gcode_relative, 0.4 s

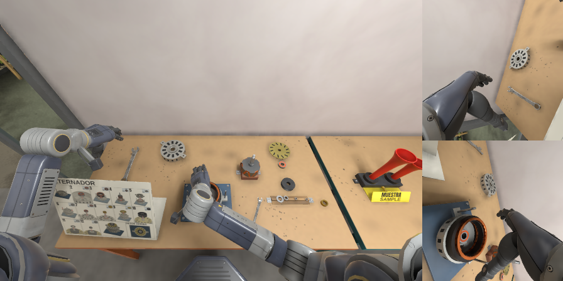R 406 19 154, 22 -41 -88, 87 49 -2, 96, tips 15 -31 112, 21 124 112, 4 125 113, -12 125 109, -29 121 88. L 494 390 311, 20 36 -91, -87 50 0, 96, tips 15 12 123, 21 -106 124, 4 -106 125, -13 -107 122, -28 -104 102. Base. Head 0 50. Camera 110 2 812, 64 0 -77, 0 -100 0

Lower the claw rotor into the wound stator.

T1 G91 G1 X0.0 Y0.0 Z0.0 A0.0 B0.0 C0.0 S76.5
T1 M100 (thumb) -1.4 18.6 10.8
T1 M100 (index) -4.9 -17.7 11.8
T1 M100 (middle) 1.9 -79.2 -31.0
T1 M100 (ring) 1.6 -82.4 -25.6
T1 M100 (little) 6.2 -73.4 2.4
